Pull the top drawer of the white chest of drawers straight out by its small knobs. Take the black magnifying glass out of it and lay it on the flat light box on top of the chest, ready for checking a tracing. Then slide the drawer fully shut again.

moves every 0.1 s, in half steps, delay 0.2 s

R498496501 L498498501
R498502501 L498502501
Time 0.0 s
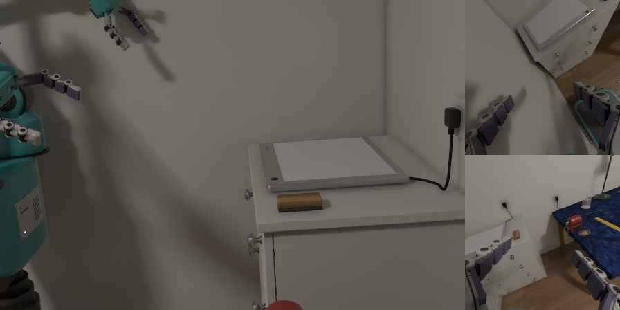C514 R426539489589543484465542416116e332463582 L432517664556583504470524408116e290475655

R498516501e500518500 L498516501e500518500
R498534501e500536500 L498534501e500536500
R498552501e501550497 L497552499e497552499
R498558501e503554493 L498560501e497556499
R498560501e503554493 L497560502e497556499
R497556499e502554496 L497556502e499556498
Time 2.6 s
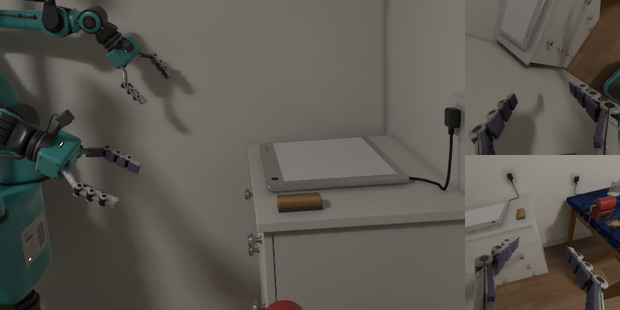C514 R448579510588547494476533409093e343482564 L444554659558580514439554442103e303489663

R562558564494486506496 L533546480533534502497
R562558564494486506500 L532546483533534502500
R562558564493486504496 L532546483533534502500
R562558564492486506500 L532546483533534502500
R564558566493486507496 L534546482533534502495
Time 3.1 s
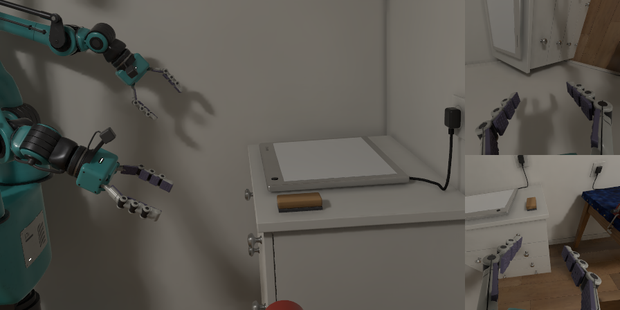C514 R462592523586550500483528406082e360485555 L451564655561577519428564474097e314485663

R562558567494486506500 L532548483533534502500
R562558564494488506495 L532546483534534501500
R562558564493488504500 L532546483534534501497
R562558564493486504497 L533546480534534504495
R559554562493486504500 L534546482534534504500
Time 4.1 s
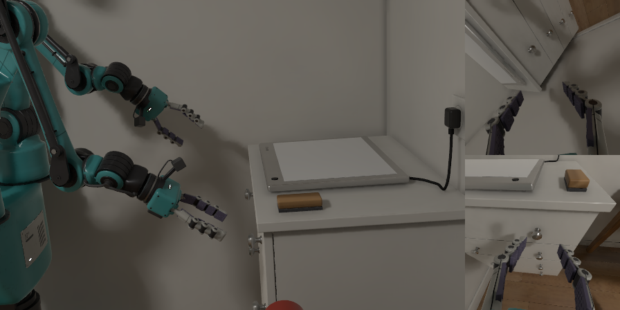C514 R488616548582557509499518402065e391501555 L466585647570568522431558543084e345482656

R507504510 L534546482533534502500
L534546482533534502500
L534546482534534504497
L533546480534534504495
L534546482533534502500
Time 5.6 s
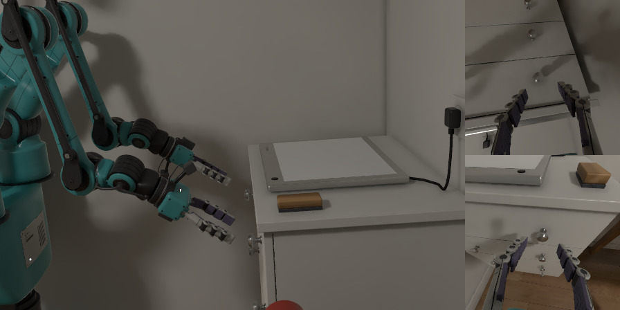C514 R491619551581558510500517401065e393502556 L489617634582557511489497599066e391501642

L505508497507508500500
hold
hold
hold
hold
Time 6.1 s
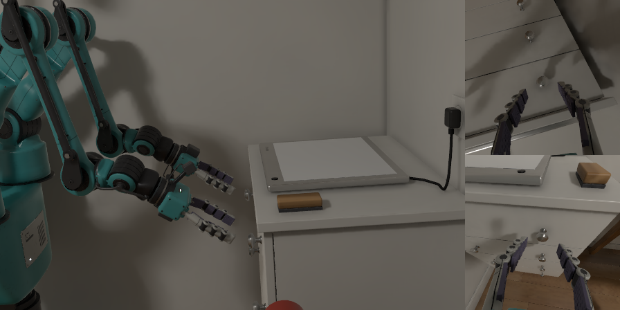C514 R491619551581558510500517401065e393502556 L490619633582557509495491599066e393504641

hold
hold
R498494501 L498494501
hold
L497494502
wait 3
R514508503500500500497 L515508504500500500495
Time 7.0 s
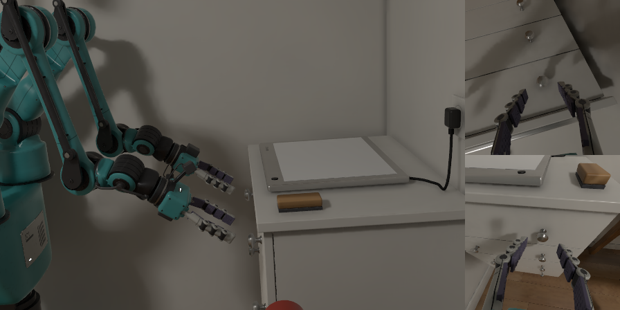C514 R491618551581558510500517401065e393502556 L490619634582557509495491599066e393503641

R531520506500500500492 L532520505500498500491
R550534510 L549534508
R556538511 L556538508500500500493
R547532509 L546532507500500500500
R533522506 L533522506
R517510503
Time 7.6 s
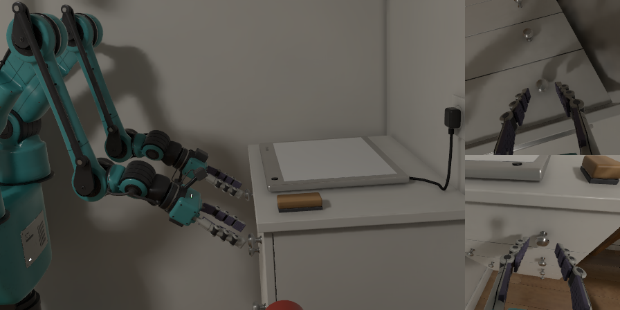C514 R499624552581558510500517401057e400509556 L498624635582557510494491599055e400510641

L507502503
hold
R498496501500498500460 L498496501500500500460
R498496501500498500460 L498496501500500500460
R498496501500500500460 L498496501500500500460
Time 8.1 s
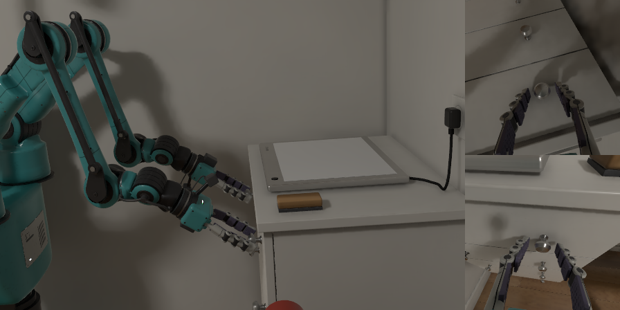C514 R502627553581558510500517402057e402511556 L501627635582557510494491599055e402512641

R498496501500500500460
R499496503500500500490 L498498501500500500461
R499496503500500500490
R498496501500500500490
hold
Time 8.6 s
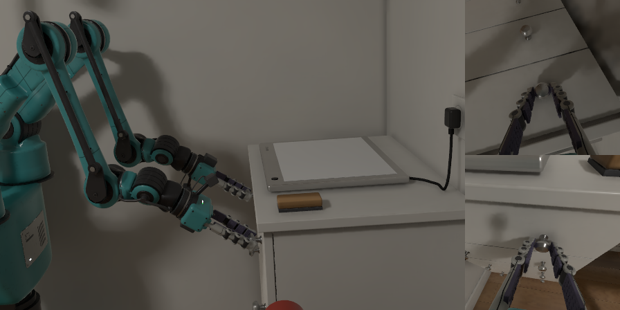C514 R502627553581558511501517402033e402511556 L501627635582557510494491599034e402512641

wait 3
R484496501499500503500 L485496503499500503500
R469496501500498507500 L468496502500498507500
R446496503499498513500 L446496503499498513500
R428494500501496519500 L426496502498498518500
R413494501500496522500 L412496502498496523500
R406494501500496524500 L406496501500496524500
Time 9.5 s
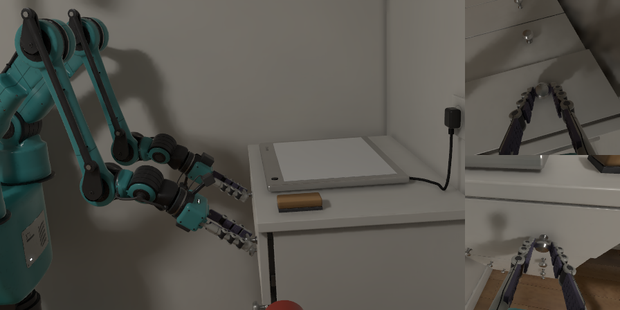C514 R497627553578562511501517402033e400508556 L496627635579561509495492600034e399509642

R403496500500494524500 L403496500501496526500
R402496501498494526500 L402496501502496528500
R402496501499494527500 L402496501502496528500
R402496501499494527500 L402496501502494528500
R402496501499494527500 L401496499503494527500
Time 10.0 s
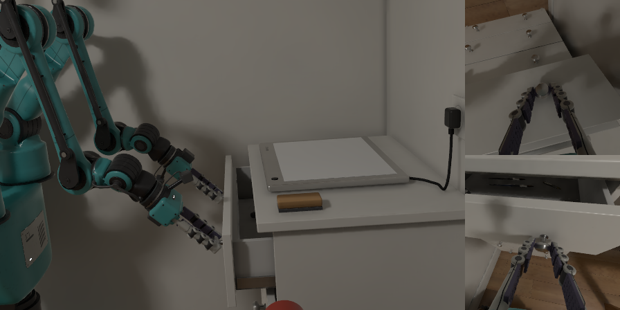C514 R478626552567573514500518402033e390500555 L477626635568573508496493600034e389500643

R399496501498494526500 L401496499503494527500
R399496501496494527500 L401496499502494528500
R399498501496494527500 L401496499502494528500
R401498499497494528500 L401496499502494528500
R401498499497494528500 L401496499501494526500
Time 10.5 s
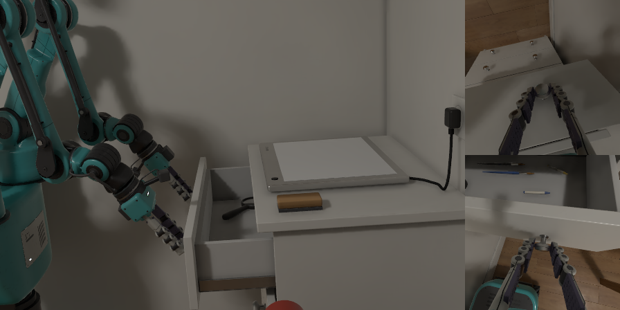C514 R459626552553583516500518402033e380493556 L458626635554584508496493600034e379493644

R403498500496494527500 L405496499502494525500
R409498501497494524500 L411496500502494525500
R421498500496494522500 L422496499503494522500
R432498500497494521500 L434496499502494521500
R448498501497496517500 L448496499503496515500
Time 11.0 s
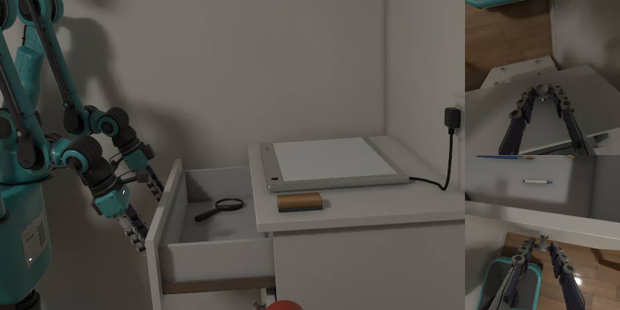C514 R440626552538591517500518402033e371489557 L439626635538592508495493600034e370488646

R460498501496496512500 L461496500503496512500
hold
R484500501
hold
R491500501498498504500 L493498500
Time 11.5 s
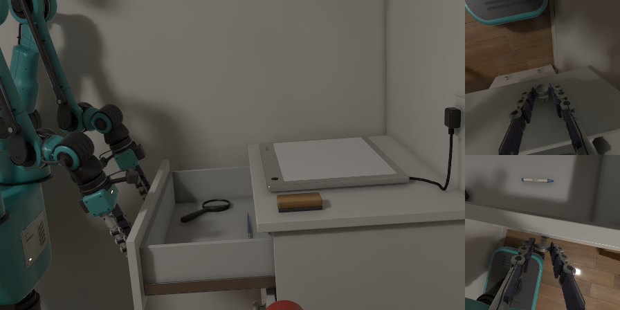C514 R434625552533593517500518402033e368487558 L433626635534594508496493600033e367487647

hold
hold
hold
hold
hold
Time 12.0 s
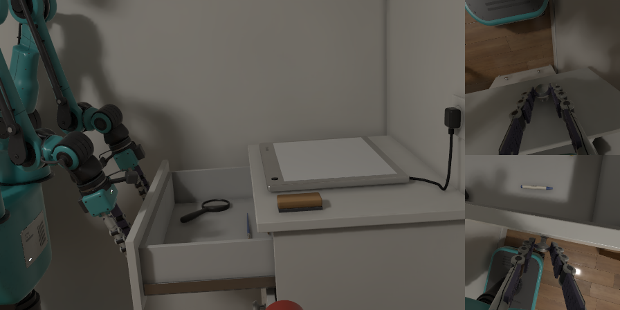C514 R434625552533593517500518402033e368487558 L433626635534594508496493600033e367487647

hold
hold
hold
hold
L494498499504496502525
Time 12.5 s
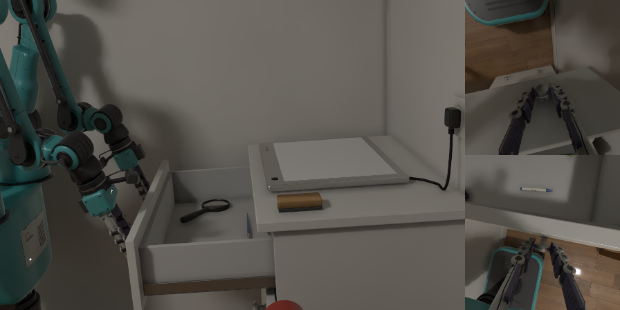C514 R434625552533593517500518402033e368487558 L433626635534594509496493600033e367487647

hold
hold
hold
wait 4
L494484502
L487462502
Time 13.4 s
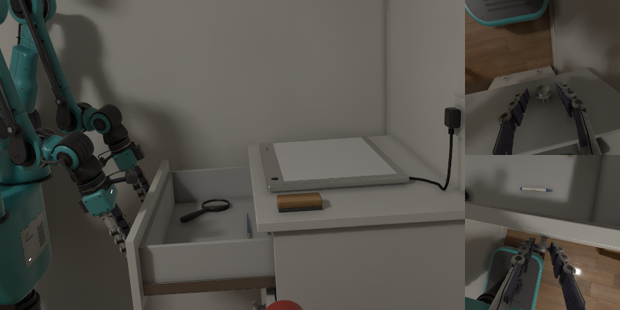C514 R434625552533593517500518402033e368487558 L433626635533594510494491599059e367487646

L479436502495494503500
L479412502490484509500
L487402502484474516497
L494400502482468520500
L508410502481464522496
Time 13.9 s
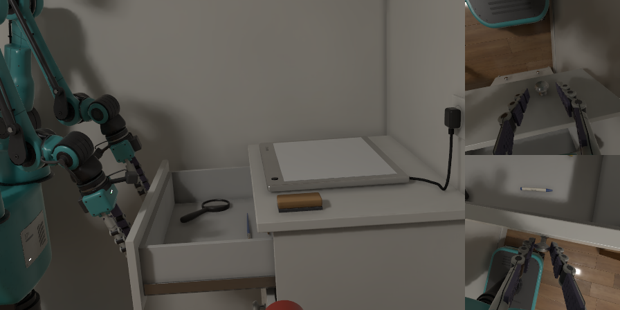C514 R434625552533593517500518402033e368487558 L430613635527596508487495599059e349482654

L520424501480462523500
L539442500480462523497
L556462501481462525500
L575482500481462525497
L591498499482464527500
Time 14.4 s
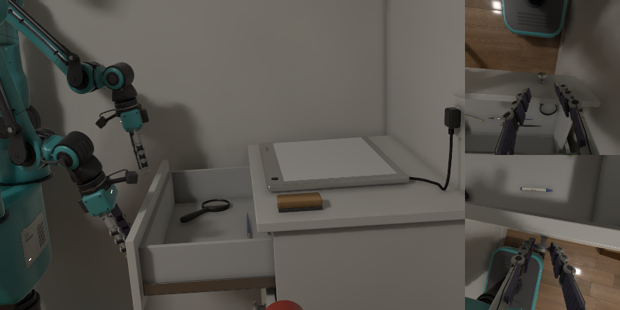C514 R434625552533593517500518402033e368487558 L434599635511599501464503593052e345482656

L600512498482464527497
L603520498482464527500
L597538500482464527500
L585562501484464526500
L569582502485468524500
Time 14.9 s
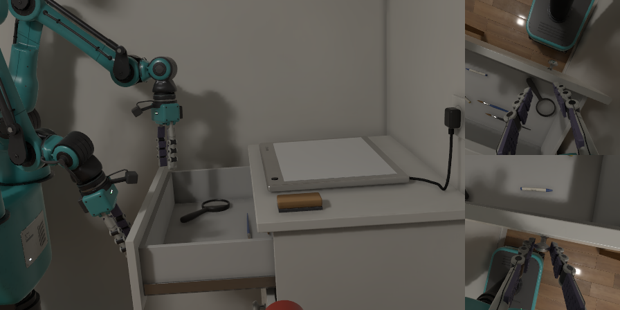C514 R434625552533593517500518402033e367487558 L454601634492599488440505580046e372488654

L549594501486472522500
L530584501490478517500
L517566500493486512500
L510540500496492508500
L504518502498496504500
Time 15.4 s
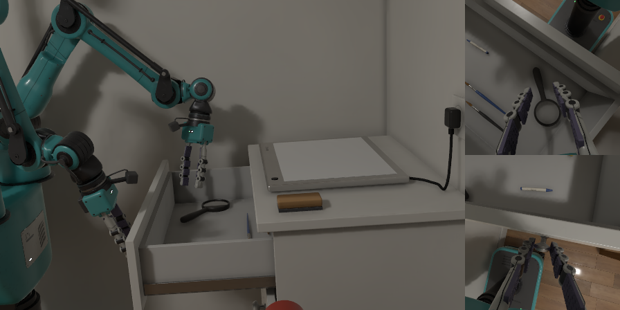C514 R434625552533593517500518402033e367487558 L466618634480595475424501565046e394502655

hold
L498498501
hold
hold
L499516491
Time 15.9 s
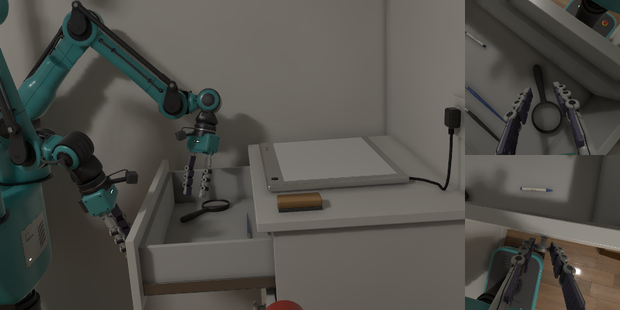C514 R434625552533593517500518402033e368487558 L467622634478594473422500563046e397505655

L502536484
L502552484
L500554490
L498548497
L497538499
L498522501
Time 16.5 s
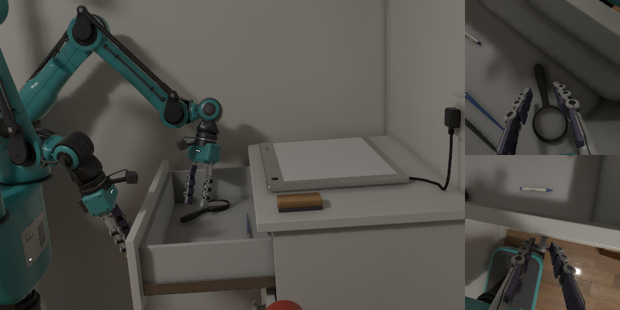C514 R434625552532593517500518402033e367487558 L468631632478594473422500563046e402510654

hold
hold
L498496501500500500460
L498496501500500500460
L498496501500500500460
hold
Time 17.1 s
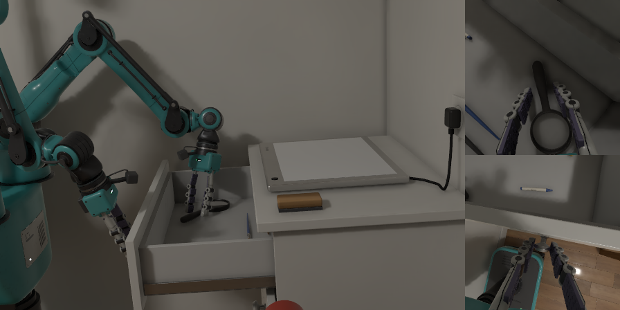C514 R434625552532593517500518402033e367487558 L468635632478594473422500563046e404512654

L498496501499500498466
hold
L498494501
L498480501500500500500
L498462501
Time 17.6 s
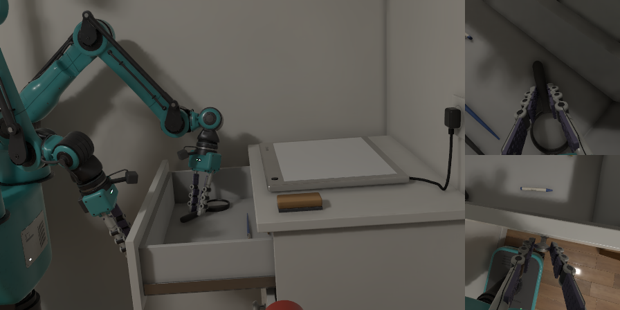C514 R434625552532593517500518402033e367487558 L468635632478594473422500563021e404512654

L498438501
L497418499
L497396499
L497382499
L498384501
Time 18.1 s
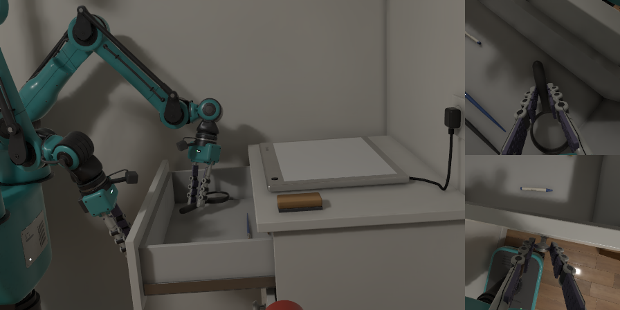C514 R434625552532593517500518402033e368487558 L468625632478594473422500563021e397505654

L498398501
L498424501
L498448501
L497472499
hold
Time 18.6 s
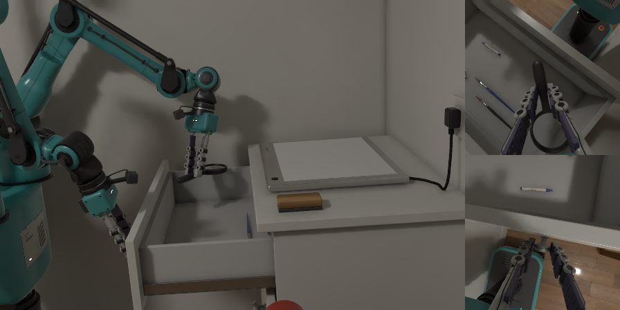C514 R434625552532593517500518402033e368487558 L468604632478594473422500563021e388497655

hold
L498496501
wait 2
L509486499499492498500
L520476494497484495500
L537462490493474493500
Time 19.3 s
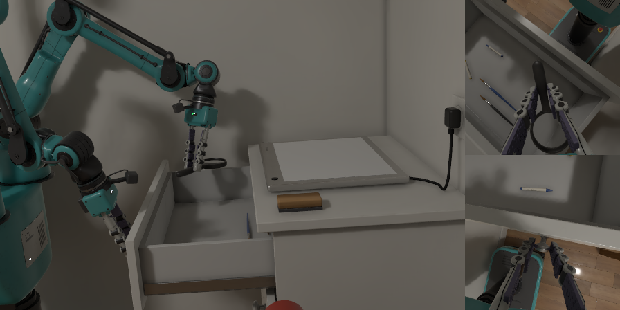C514 R434625552532593517500518402033e367487558 L468602632479594473422500562021e387497655

L549452486490466492500
L559444484487460492500
L564440484486456490500
L565438482486454490500
L566438484485454488500
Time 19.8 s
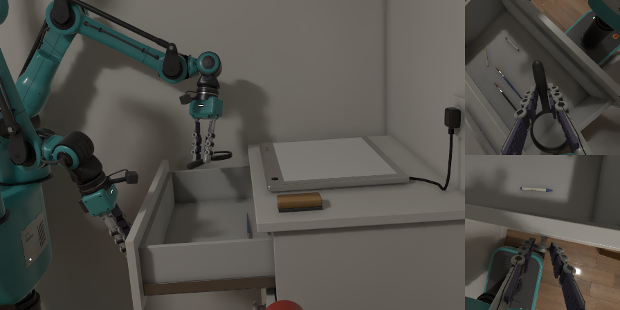C514 R434625552532593517500518402033e368487558 L477594629489593464411507545021e386496656

L568438483486454490500
L568440483483454490500
L570444482484454491500
L571448481482454491500
L576452480483454492500
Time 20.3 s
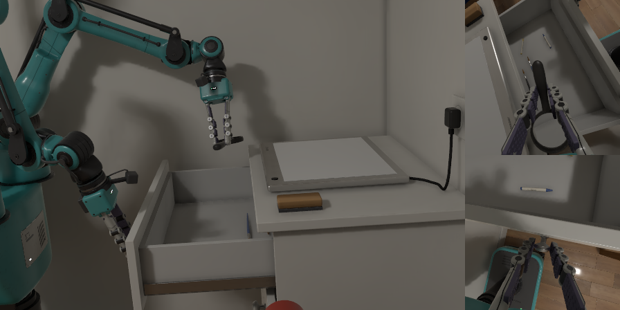C514 R434625552532593517500518402033e368487558 L491582625508588454402515512021e384495657

L578456479480456492500
L579460478478456493500
L579464478477458494500
L584468477475458495500
L586472478475458495500
